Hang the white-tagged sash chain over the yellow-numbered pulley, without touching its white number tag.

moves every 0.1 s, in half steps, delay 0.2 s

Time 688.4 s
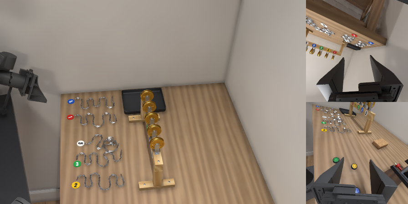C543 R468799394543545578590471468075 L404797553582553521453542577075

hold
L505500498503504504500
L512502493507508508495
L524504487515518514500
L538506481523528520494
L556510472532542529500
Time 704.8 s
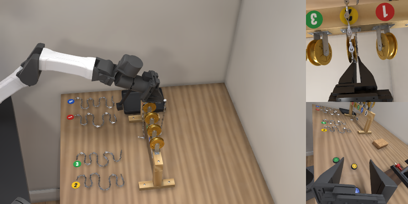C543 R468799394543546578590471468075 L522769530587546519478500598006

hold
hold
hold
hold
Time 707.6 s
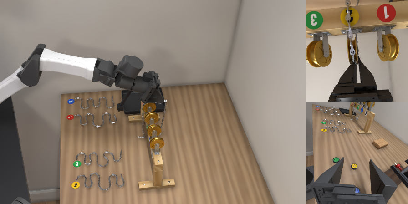C543 R468799394543546578590471468075 L522769529587546519478500598006

hold
hold
hold
hold
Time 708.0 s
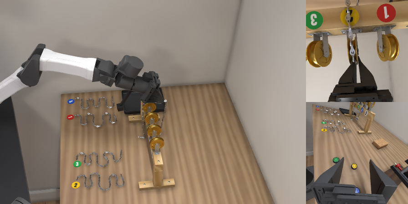C543 R468799394543546578590471468075 L522769529587546519478500598006

hold
hold
hold
hold
hold
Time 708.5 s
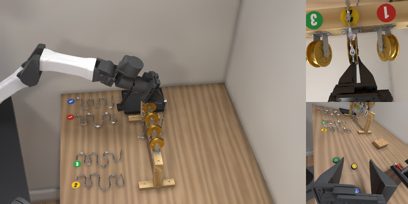C543 R468799394543546578590471468075 L522769529587546519478500598006

hold
hold
hold
hold
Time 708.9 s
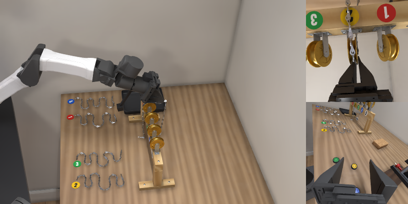C543 R468799394543546578590471468075 L522769529587546519478500598006

hold
hold
hold
hold
hold
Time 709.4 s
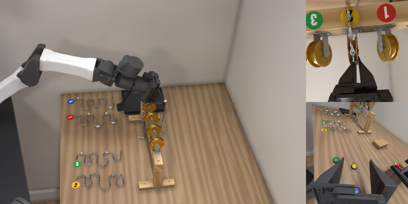C543 R468799394543546578590471468075 L522769529587546519478500598006

hold
hold
hold
hold
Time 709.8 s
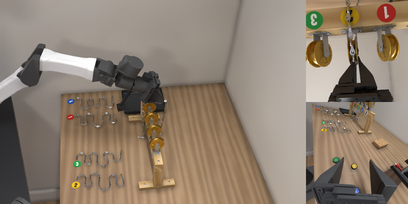C543 R468799394543546578590471468075 L522769529587546519478500598006

hold
hold
hold
hold
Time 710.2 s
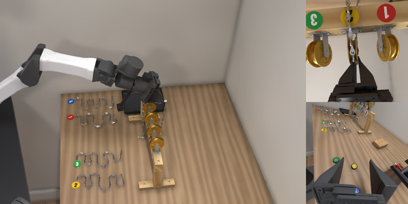C543 R468799394543546578590471468075 L522769529587546519478500598006

hold
hold
hold
hold
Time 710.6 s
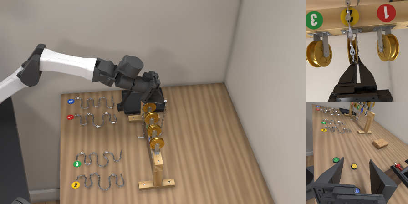C543 R468799394543546578590471468075 L522769529587546519478500598006

hold
hold
hold
hold
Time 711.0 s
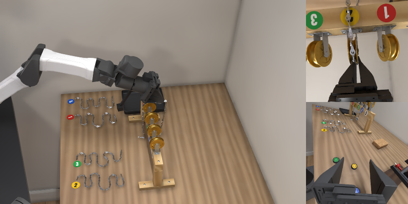C543 R468799394543546578590471468075 L522769529587546519478500598006

hold
hold
hold
hold
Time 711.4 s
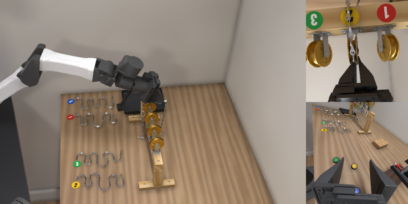C543 R468799394543546578590471468075 L522769529587546519478500598006

hold
hold
hold
hold
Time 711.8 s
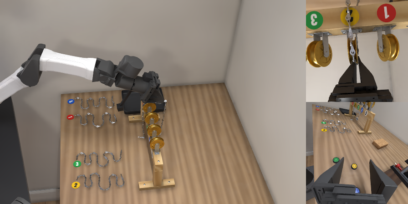C543 R468799394543546578590471468075 L522769529587546519478500598006

hold
L502500496500500500520
hold
hold
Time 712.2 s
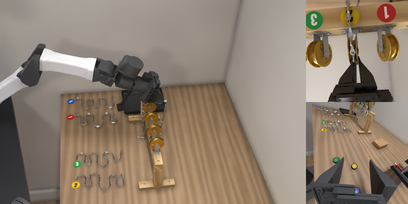C543 R468799394543546578590471468075 L522769529587546519478500598006

hold
L502500496500500500503
L500492496501500498500
L496480496500500496509
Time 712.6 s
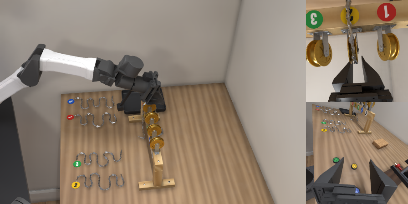C543 R468799394543546578590471468075 L522769529587546519478500598026

L486464493501500494500
L473448491501500494512
L453442486500500500500
L434442485500500509512
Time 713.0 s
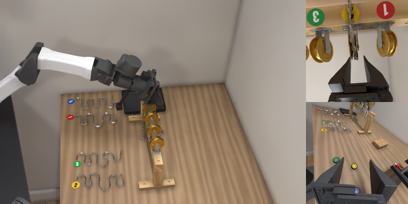C543 R468799394543546578590471468075 L521765528588544520478500598048

L411448485497500521500
L402452485494500526510
L404458486494500526500
L419460489496500522503
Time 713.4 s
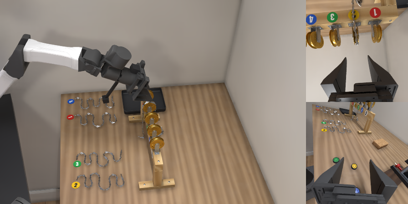C543 R468799394543546578590471468075 L510756525585549519479500598062

L440468491497500516500
L463478493497500510500
L480490495497500505500
hold
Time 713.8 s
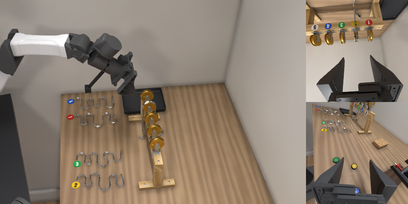C543 R468799394543546578590471468075 L494750523576563517478499598075

hold
hold
hold
hold
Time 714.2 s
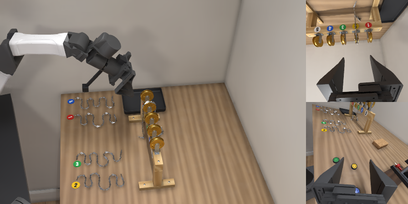C543 R468799394543546578590471468075 L493750523574565517478499598075

hold
hold
hold
hold
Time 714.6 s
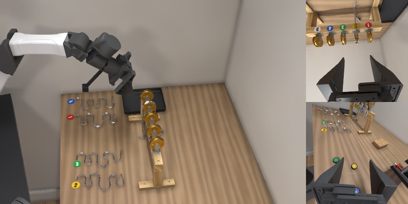C543 R468799394543546578590471468075 L493750523574565517478499598075

hold
hold
hold
hold
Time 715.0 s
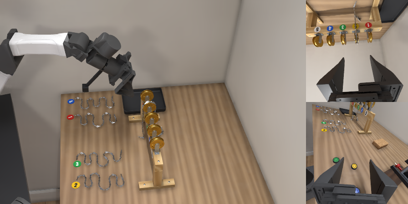C543 R468799394543546578590471468075 L493750523574565517478499598075

done
